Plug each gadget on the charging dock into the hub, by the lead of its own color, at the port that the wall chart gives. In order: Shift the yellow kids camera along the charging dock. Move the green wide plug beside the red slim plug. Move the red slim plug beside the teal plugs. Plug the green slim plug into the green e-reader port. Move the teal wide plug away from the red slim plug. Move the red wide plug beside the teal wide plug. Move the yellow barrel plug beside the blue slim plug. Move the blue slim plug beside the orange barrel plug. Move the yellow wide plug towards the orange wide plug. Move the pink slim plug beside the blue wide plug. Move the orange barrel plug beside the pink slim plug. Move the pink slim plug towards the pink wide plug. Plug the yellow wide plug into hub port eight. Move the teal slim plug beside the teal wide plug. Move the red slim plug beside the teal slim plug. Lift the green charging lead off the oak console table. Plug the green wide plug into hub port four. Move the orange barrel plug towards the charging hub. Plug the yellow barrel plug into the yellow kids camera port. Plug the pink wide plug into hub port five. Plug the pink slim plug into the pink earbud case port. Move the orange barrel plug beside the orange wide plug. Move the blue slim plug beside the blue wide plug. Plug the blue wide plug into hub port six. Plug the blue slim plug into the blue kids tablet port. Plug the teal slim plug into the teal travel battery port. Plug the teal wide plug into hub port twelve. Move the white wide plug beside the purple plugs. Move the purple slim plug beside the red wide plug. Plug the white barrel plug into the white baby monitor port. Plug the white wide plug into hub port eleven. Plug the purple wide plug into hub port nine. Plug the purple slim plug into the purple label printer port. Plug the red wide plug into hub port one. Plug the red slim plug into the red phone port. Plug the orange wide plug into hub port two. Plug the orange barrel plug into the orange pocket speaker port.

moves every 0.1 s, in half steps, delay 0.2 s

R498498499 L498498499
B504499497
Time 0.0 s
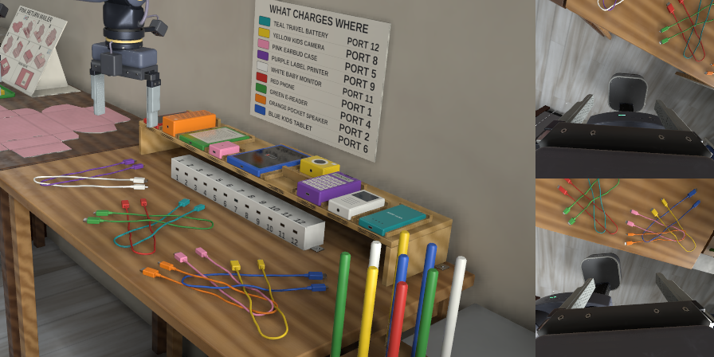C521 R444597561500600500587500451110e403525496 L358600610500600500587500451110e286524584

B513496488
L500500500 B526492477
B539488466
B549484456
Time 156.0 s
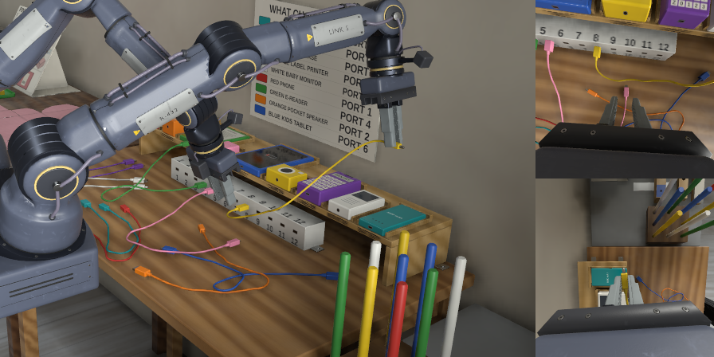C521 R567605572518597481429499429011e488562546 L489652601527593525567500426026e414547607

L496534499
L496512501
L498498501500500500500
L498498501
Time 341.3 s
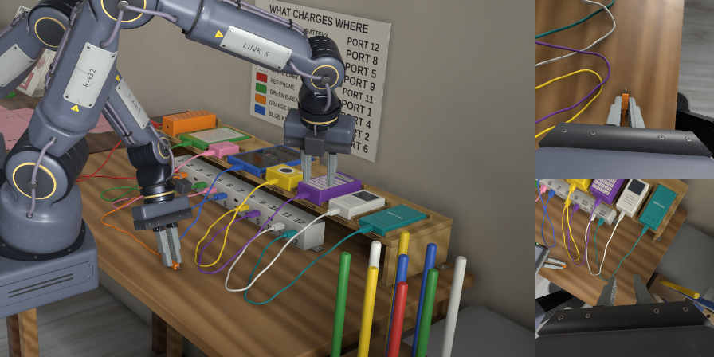C521 R531614543509594533597500474030e454532504 L464676576524593472425500434011e414555572

L487478509500494500500
L476454518500490500500e468464497
L468432527500486500500e451448499
L463424529500484500500e442442501
L460422533500482500500e435442503
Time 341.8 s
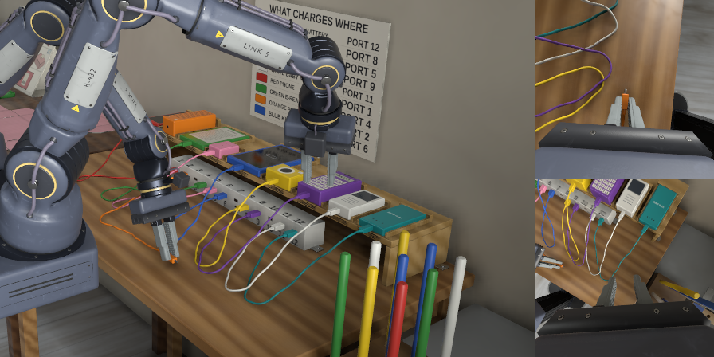C521 R531614543509594533597500474030e454532504 L462672578525593473427500432011e410551572

L459422537500480500500e431446504
L454420546500478500500e426448507
L452422555500476500500
L448426569500474500500
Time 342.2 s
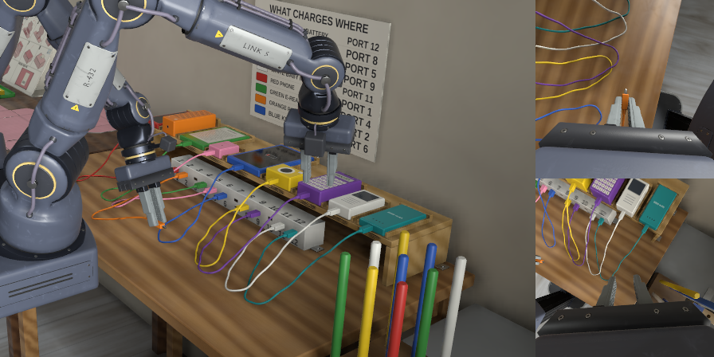C521 R531614543509594533597500474030e454531504 L454656585529593476436500423011e397539573

L445430580500470500500
L443430586500468500500
L441430588500468500500
L440430589502468501500
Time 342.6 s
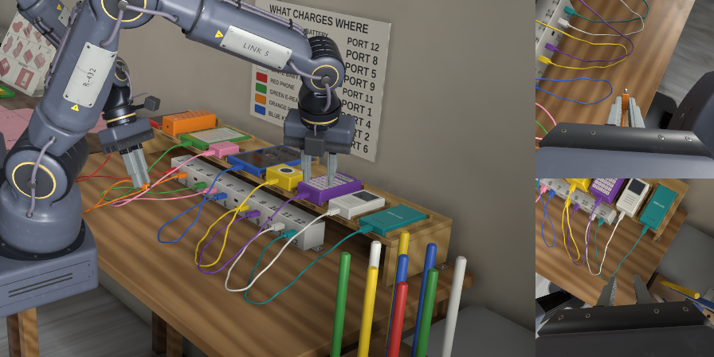C521 R531614543509594533597500474030e455531504 L444640598534592481452500412011e381529577

L443430588501468502500
L445430589501468502500
L445434589502470501500
L447444597502468501500
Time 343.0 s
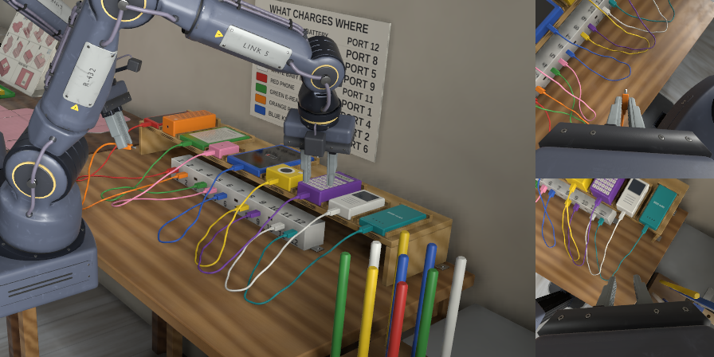C521 R531614543509594533597500474030e455531504 L432625617537592489473499404011e365524579

L451462605500466500500
L458486617500466500500
L465508619502468501500e538492564
L471518623502468501500e539492579
